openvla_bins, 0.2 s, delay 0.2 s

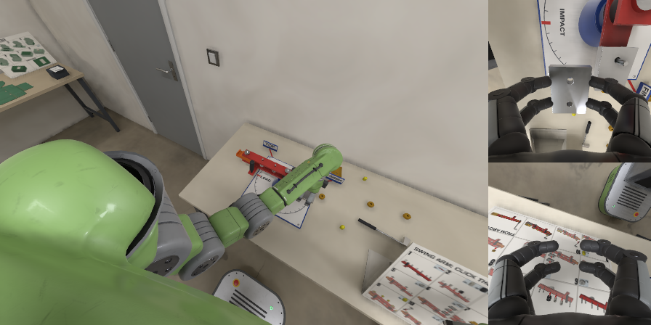R 590 474 483, 0 61 79, -98 -17 12, 28, tips 18 -22 130, 18 22 130, -18 22 130, -18 -22 130. L 267 138 777, 0 61 79, 52 -67 53, 50, tips 19 33 137, 18 -32 134, -18 -32 134, -18 33 134. Base. Camera 867, 0 -61 -79

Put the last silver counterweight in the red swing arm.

128 128 128 128 128 128 57 128 128 128 128 128 128 128 128 128 128 128 128 138 114 136 128 128 128 71 128 128 128 128 128 128 128 128 128 128 128 128 128 128 128
